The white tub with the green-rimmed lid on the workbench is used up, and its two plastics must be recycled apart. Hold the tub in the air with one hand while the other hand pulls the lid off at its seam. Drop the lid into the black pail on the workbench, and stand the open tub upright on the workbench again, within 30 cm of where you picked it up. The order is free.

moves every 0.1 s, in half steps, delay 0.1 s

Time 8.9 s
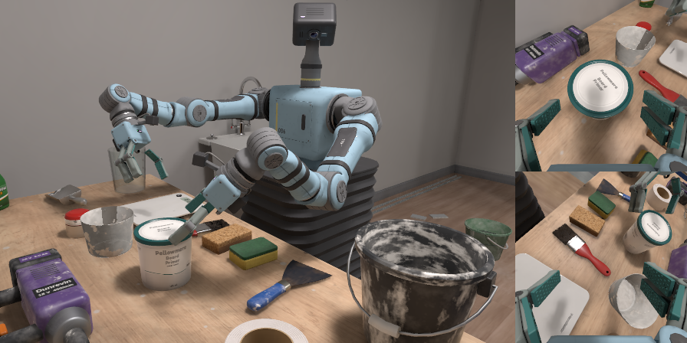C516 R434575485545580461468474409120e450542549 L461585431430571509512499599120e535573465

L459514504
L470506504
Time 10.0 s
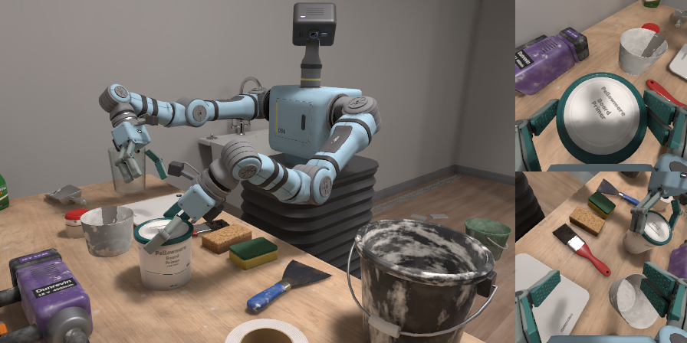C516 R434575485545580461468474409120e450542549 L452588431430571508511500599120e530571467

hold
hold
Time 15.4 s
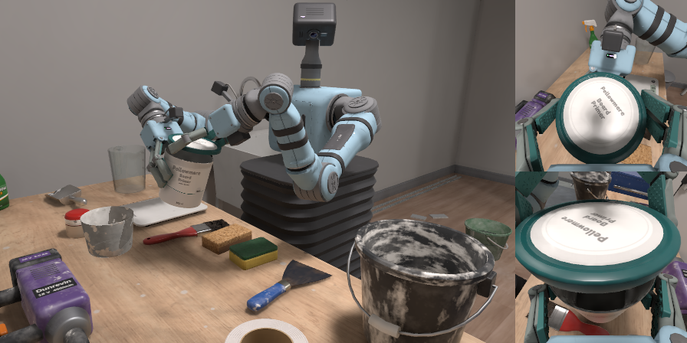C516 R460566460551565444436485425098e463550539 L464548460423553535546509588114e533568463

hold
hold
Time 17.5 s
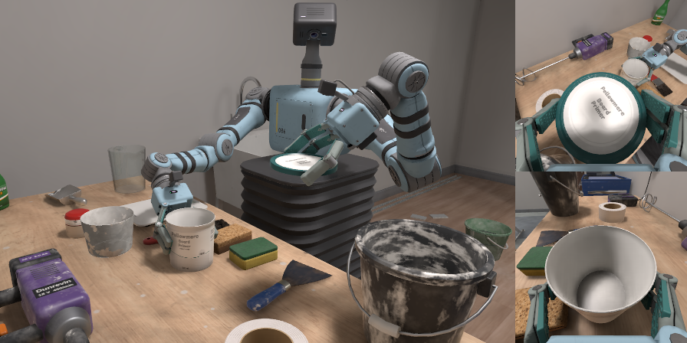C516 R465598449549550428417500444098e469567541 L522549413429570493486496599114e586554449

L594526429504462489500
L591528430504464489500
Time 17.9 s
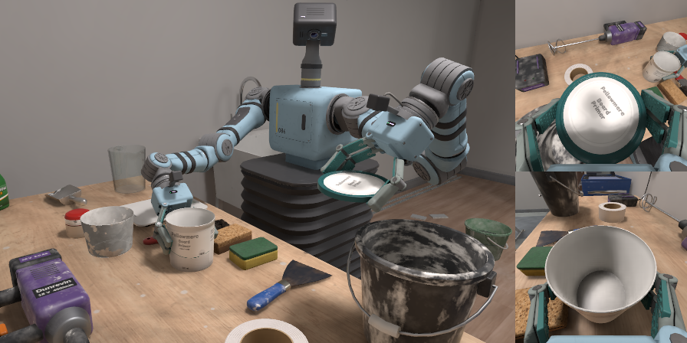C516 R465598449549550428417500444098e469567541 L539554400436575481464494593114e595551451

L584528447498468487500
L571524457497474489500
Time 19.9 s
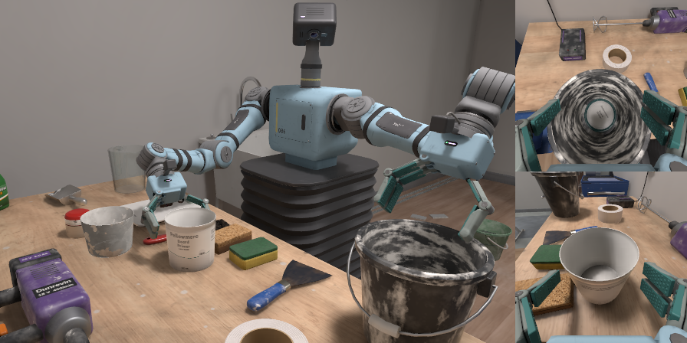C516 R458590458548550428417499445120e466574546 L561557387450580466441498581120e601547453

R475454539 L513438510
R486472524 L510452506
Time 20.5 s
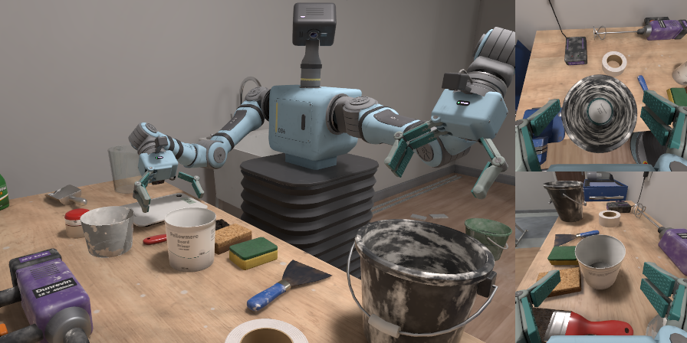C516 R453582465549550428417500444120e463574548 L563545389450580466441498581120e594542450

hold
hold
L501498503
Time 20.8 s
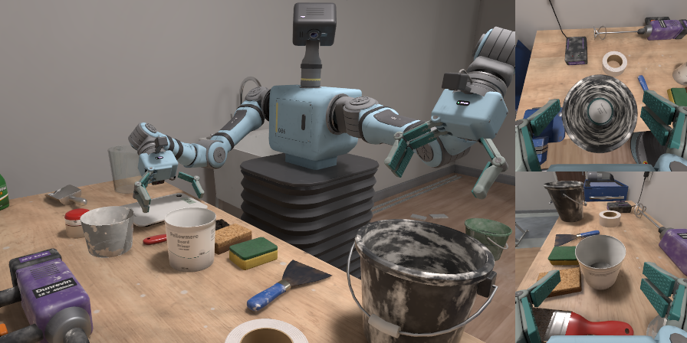C516 R453582465549550428417500444120e463574548 L563545389450580466441498581120e594543450

R499500502
hold
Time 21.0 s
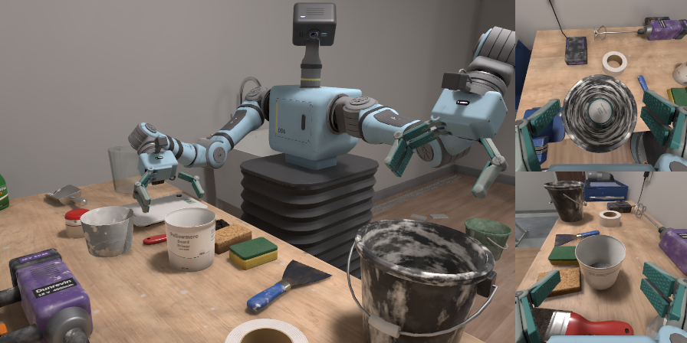C516 R453582465549550428417500444120e463574548 L563545389450580466441498581120e594543450

hold
hold
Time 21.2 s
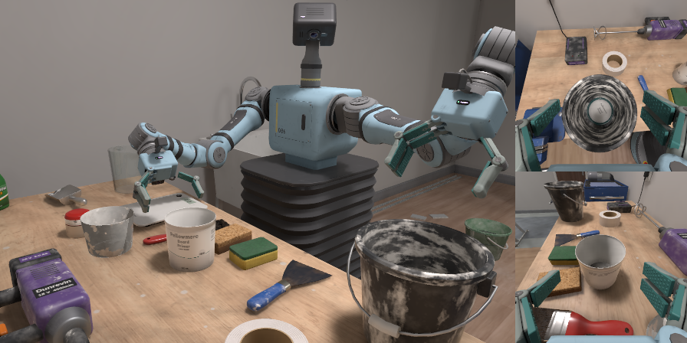C516 R453582465549550428417500444120e463574548 L563545389450580466441498581120e594543450

hold
hold
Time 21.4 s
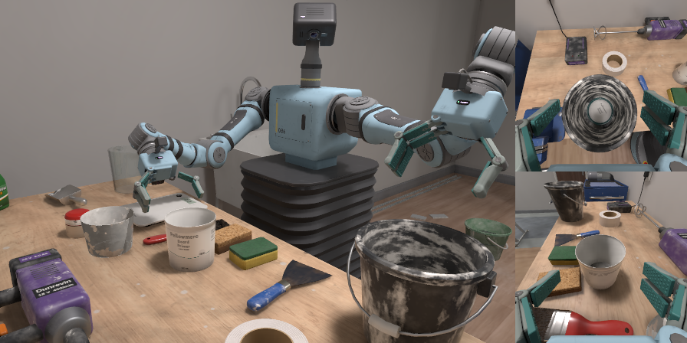C516 R453582465549550428417500444120e463574548 L563545389450580466441498581120e594543450

hold
hold
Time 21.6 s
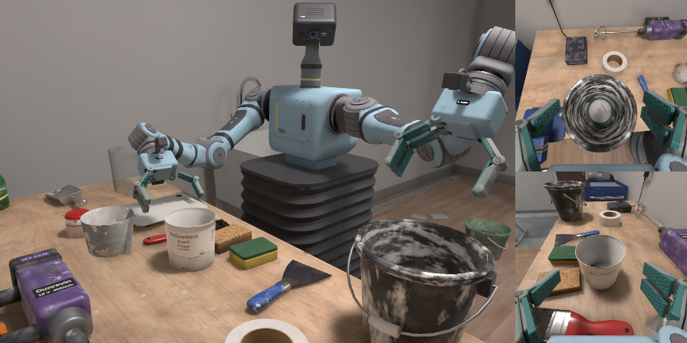C516 R453582465549550428417500444120e463574548 L563545389450580466441498581120e594543450

hold
hold
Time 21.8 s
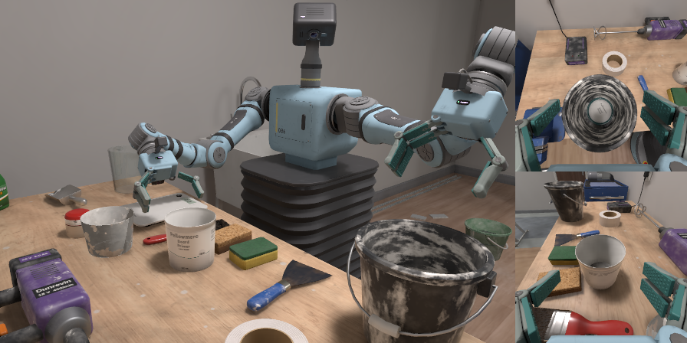C516 R453582465549550428417500444120e463574548 L563545389450580466441498581120e594543450

done
